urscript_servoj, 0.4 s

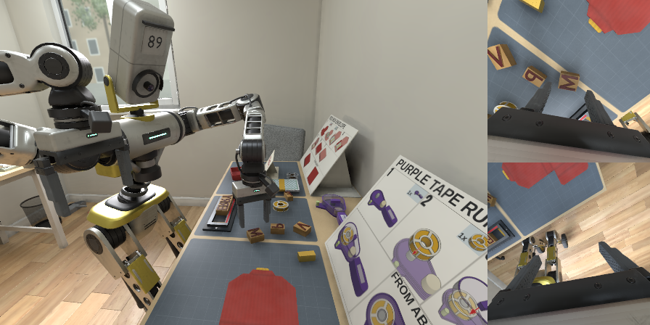R joints 13 117 17 128 -51 96 -139, 263 -310 262, 0 0 -100, 0 -100 0, 110. L joints 104 6 -112 83 -73 73 22, 446 -18 63, -1 0 -100, -75 -66 0, 64. Torso joints 336. Base. Camera 658 -536 437, -39 86 -33, 91 40 -4
servoj([0.2252, 2.0369, 0.2951, 2.2369, -0.8824, 1.6676, -2.4242]) # right
rq_move(0) # right
servoj([1.8102, 0.1118, -1.9504, 1.4483, -1.2711, 1.2670, 0.3909]) # left
rq_move(107) # left
set_torso([0.336])
set_base([0.000, 0.000, 0.0000])

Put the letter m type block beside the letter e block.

servoj([1.7993, 0.1062, -1.9590, 1.4435, -1.2862, 1.2519, 0.3945]) # left
